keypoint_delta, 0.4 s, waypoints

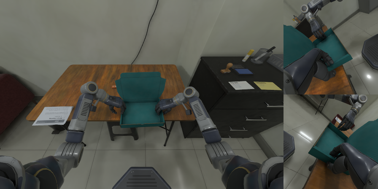R 135 616 378, -15 99 1, -99 -15 0, 11, tips 16 38 122, 21 63 125, 5 65 125, -12 65 121, -27 65 109. L -151 578 363, 2 100 -4, -100 2 -9, 22, tips 15 -28 124, 21 -65 125, 4 -66 125, -12 -66 121, -27 -68 109. Base. Head 0 48. Camera 638, 0 74 67, 100 0 0

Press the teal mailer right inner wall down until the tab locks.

R468502502545496497566508497t503521491i500488496m500494498r501495499l500499500 L501510502490500496506501498t500499500i500498501m499486505r500500499l500501500 E499500
